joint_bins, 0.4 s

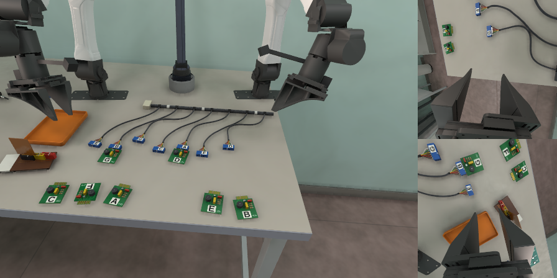R joints -14 -14 125 53 80 98, 348 -295 108, 31 10 -94, 89 -36 26, 45. L joints -10 -5 115 56 66 56, 353 248 128, 30 -36 -89, -83 37 -43, 62. Camera 901 11 463, -77 9 -63, 8 100 4

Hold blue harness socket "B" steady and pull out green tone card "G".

149 130 126 123 143 97 153 156 133 121 124 123 104 211
